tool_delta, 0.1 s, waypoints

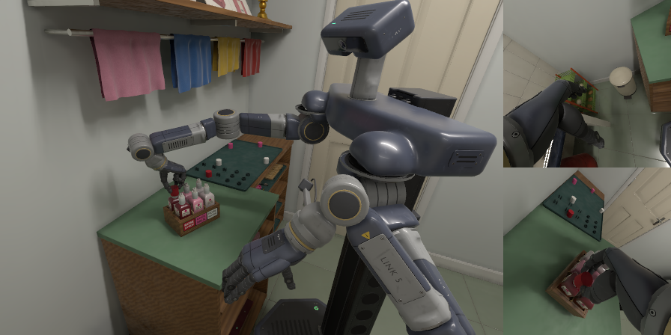R -281 514 827, 0 100 0, 56 0 83, 23, tips 10 28 123, 24 64 125, 6 67 125, -10 43 56, -22 42 51. L 33 414 327, 0 100 0, 100 0 5, 96, tips 15 12 123, 21 -106 124, 4 -106 125, -13 -107 122, -28 -104 102. Base. Camera 678, 2 45 89, 100 -4 0

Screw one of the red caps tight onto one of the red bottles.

R499500500500500495485t513524492i498490497m499489496r500500500l501499501 L500500500500500500500 B500500500
